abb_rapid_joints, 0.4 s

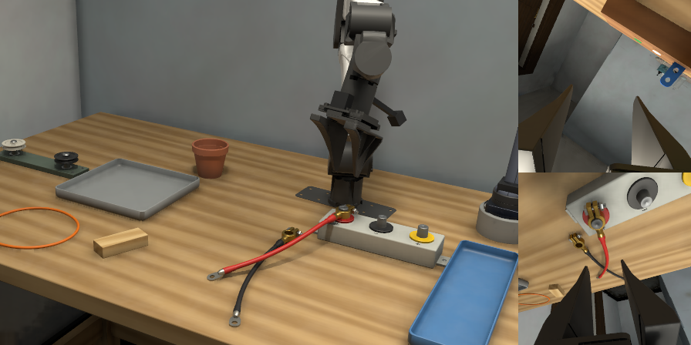R joints 28 -37 126 70 104 34, 209 -239 936, 42 -5 -91, 15 99 2, 40. L joints -49 -67 173 3 28 4, 278 322 906, 96 -23 -16, 17 92 -36, 75. Camera 1224 191 1342, -80 -48 -36, -53 85 5
T_ROB_R: MoveAbsJ [28.1,-36.6,126.3,69.5,103.8,34.5], vmax, fine, tool0;
T_ROB_R: g_MoveTo 39.6;
T_ROB_L: MoveAbsJ [-49.2,-66.5,173.1,2.9,28.4,3.9], vmax, fine, tool0;
T_ROB_L: g_MoveTo 75.0;

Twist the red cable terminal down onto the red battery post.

Stop;
